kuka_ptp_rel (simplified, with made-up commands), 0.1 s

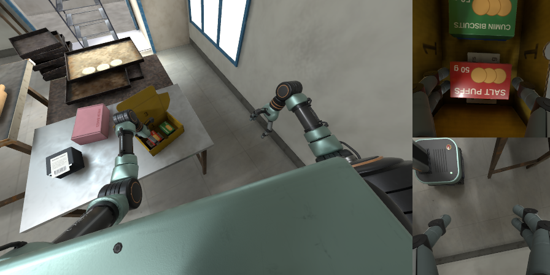R joints 8 44 97 58 -101 7, 445 -402 132, -1 23 -97, 100 0 -1, 100, tips 0 -59 146, 12 58 147, -12 58 147. L joints 28 -3 67 8 -88 32, 592 164 41, 11 -19 -97, -87 -50 0, 101, tips 0 59 146, 12 -59 147, -12 -58 147. Torso joints 791. Base. Camera 118 -20 736, 49 -14 -86, -28 -96 0

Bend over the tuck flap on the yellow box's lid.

R: PTP_REL {A1 0.72, A2 -0.79, A3 -0.38, A4 0.31, A5 -0.43, A6 0.02}
R: GRIP(100.3)
L: PTP_REL {A1 0.03, A2 -0.07, A3 1.30, A4 -0.07, A5 -1.32, A6 0.21}
L: GRIP(100.5)
